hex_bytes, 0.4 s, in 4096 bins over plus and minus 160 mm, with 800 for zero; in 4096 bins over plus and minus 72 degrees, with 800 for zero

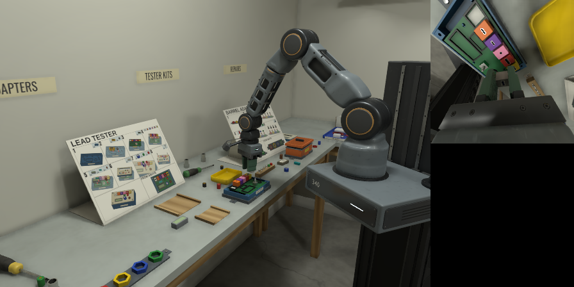R 134 448 1209, 0 100 0, -48 0 88, 23. Base. Camera 540, 0 28 96, 100 1 0

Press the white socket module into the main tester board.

B7870B7F68018015AAFFF800800800
